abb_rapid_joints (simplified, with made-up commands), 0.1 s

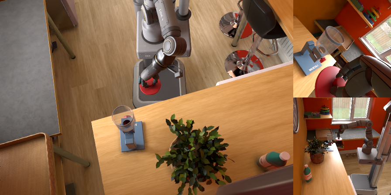R joints -18 5 -6 100 -38 75 95, 459 -19 271, 0 0 -100, 29 -96 0, 17, tips 13 22 104, 18 51 105, 3 53 105. Torso joints 530. Camera 894 36 1124, -40 -7 -91, 0 100 -8
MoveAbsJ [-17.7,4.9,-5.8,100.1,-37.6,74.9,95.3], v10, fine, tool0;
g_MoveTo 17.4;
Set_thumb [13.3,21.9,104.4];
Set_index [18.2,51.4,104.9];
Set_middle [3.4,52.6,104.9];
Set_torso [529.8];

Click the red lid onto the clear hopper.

MoveAbsJ [-11.3,7.7,-9.9,89.9,-34.8,71.7,77.9], v500, fine, tool0;
g_MoveTo 2.5;
Set_thumb [14.5,34.3,101.4];
Set_index [17.0,44.3,103.0];
Set_middle [3.6,47.8,103.0];
